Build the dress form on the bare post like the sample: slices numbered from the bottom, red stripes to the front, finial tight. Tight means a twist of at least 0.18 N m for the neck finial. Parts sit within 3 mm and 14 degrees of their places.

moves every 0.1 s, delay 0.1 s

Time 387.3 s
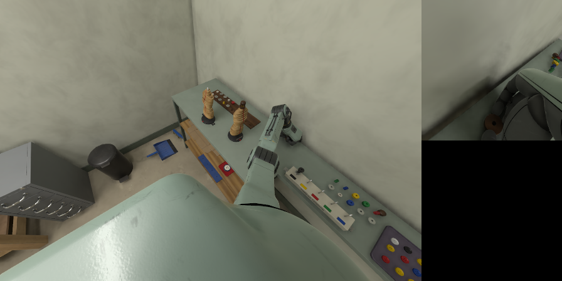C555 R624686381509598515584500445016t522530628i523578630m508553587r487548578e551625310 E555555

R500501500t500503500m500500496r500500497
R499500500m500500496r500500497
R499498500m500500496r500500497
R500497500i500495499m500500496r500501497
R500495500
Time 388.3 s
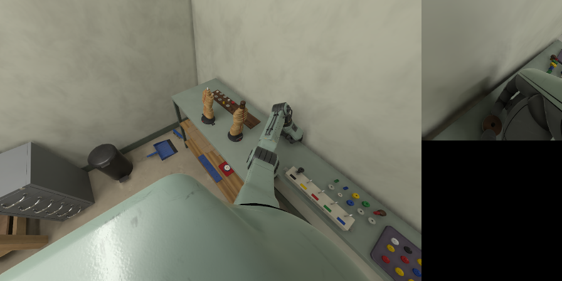C555 R624683381509598515584500445015t522531629i523577631m508553578r487550569e550625310 E555555

Rt500502499i500497499m500500503r500500503
hold
R500498500
R496492502500498500500
R489484504500496500500t500502500
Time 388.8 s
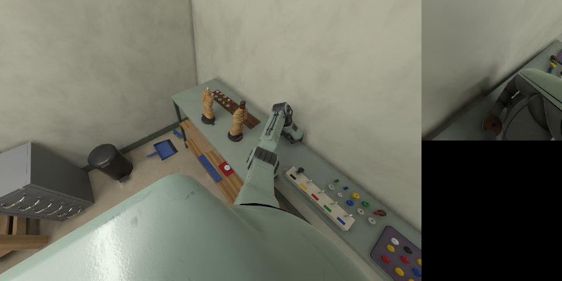C555 R624682381509599515584500445015t522531629i523577631m508553582r487550573e550626310 E555555

R479475508500492500500
R470469512500489500500
R463465515500486500500
R458463518500485500500t500502498i501496499
R455463518499485500500m500500499r500500499
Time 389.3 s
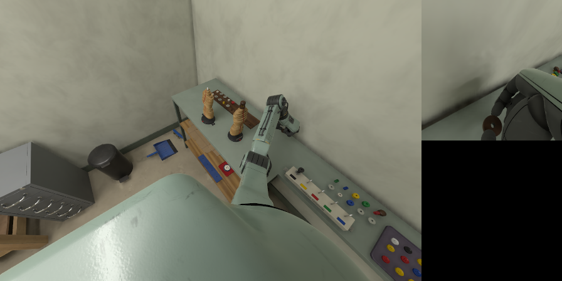C555 R609666387506598517593500463014t523532630i523577631m508553582r487550573e541632309 E555555

R454464518499486500500t500503498i501495498m500500498r500500498
R453466519500487500500m500500497r500501497
R452467520500488501500m500500497
R451468519500490501500r500501498
R450469519500491500500
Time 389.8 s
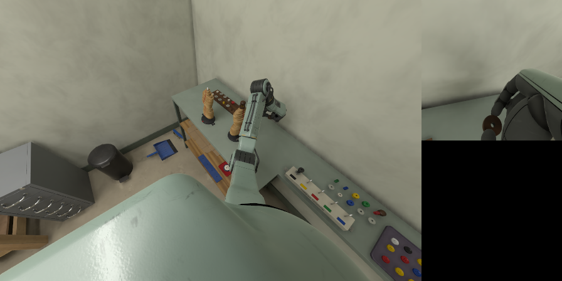C555 R582647397502598517599500487014t523532629i523577631m508553578r487551570e530630314 E555555

R448470520500491500500
R448472519500491501500
R448473519500492501500
R448474518500493501500t499502498r500500501
R447474518500493500500t499500499i500496499m500500501r500499502
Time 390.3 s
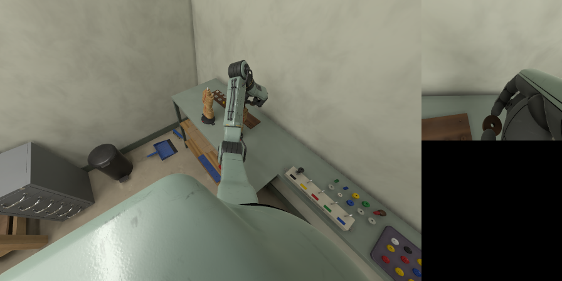C555 R554632408500598518600500503014t523532629i523577631m508553578r487551569e516622321 E555555

R448476518500493500500m500500503r500499503
R446478518500492501500
R445480517500492501500t500502499m500500503r500499502
R443484517500492500500
R443489516500492500500
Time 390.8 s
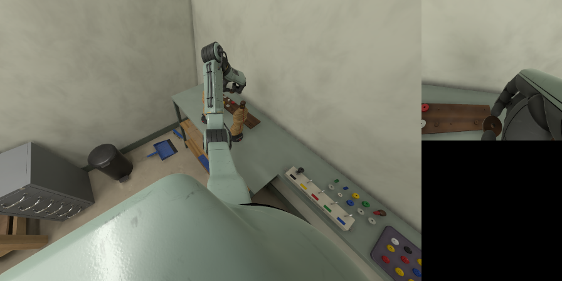C555 R523619417497598517599500517014t522531629i523577631m508553581r487550572e501611328 E555555

R445495515500492501500t500502498
R450500513500493501500i501496498m500500499
R462503509501494501500t500503498m500500498r500501499
R476503505501496500500i501495497m500500497r500501498
R490503502m500500497r500501497
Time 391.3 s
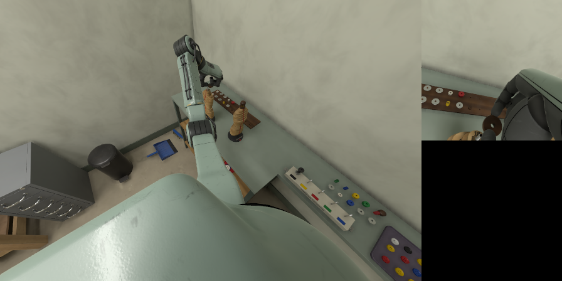C555 R497618424495599516596500529014t523532629i523577631m508553580r487550572e489605328 E555555

R497501501t499501499i500496498
Rt499500499m500500501r500500501
Rm500500503
R500500499r500499502
Rt500502499r500499502
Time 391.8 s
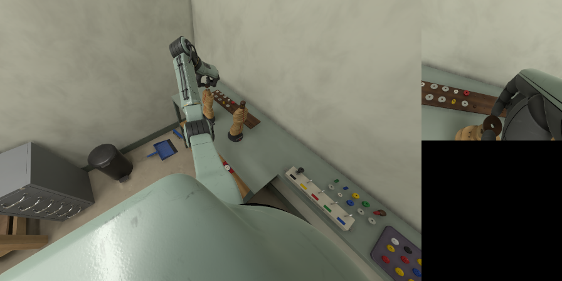C555 R496619424495599516595500530015t522531629i523577631m508553580r487550571e489605328 E555555

R500499500
R502498501
R502499501
R501502500
R500504499
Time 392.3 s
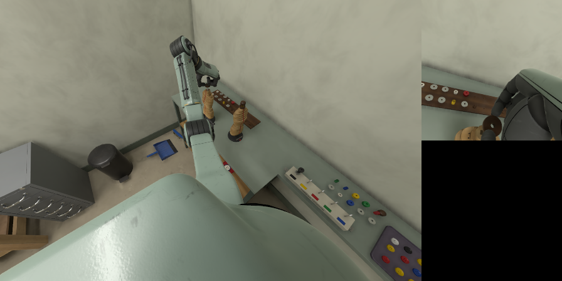C555 R496619424495599516595500530014t523531630i523577631m508553581r487549573e489605329 E555555

R500506500
R500506500
R500506500
R500504500
hold
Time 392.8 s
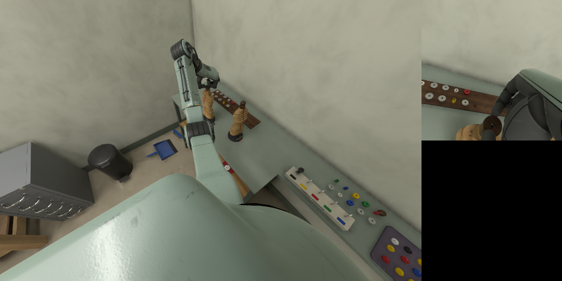C555 R496622424495599516595500530014t523531630i523577631m508553581r487549573e489607328 E555555

hold
hold
hold
R500499499
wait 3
R500503500
R500506500
R500507499
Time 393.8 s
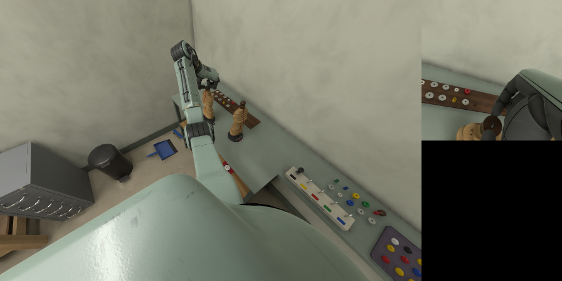C555 R496623424495599517595500530014t523531630i523577631m508553581r487549573e489607327 E555555

R500506499
R500504500
R499502500
hold
Rt499502498i501496499
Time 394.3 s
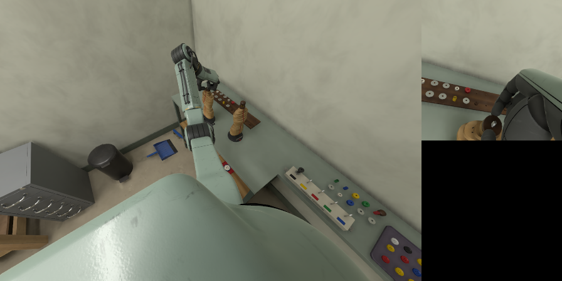C555 R496625424495598517595500530014t523532629i523577631m508553581r487549573e489608327 E555555

Rt499501499i500497499
R500501500500499500500i500499500
Rt500500501i500500499
Rt500499501i500501500
R500499500t501498500
